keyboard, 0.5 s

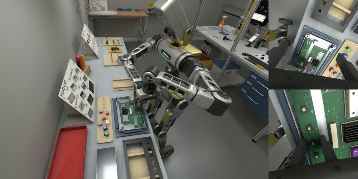R 61 749 679, 0 100 0, -98 0 -18, 33. L 91 552 515, 0 100 0, -93 0 -37, 110. Base. Camera 1645, 3 64 77, 100 -5 0

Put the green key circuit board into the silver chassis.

R> f2 z15 L> x36
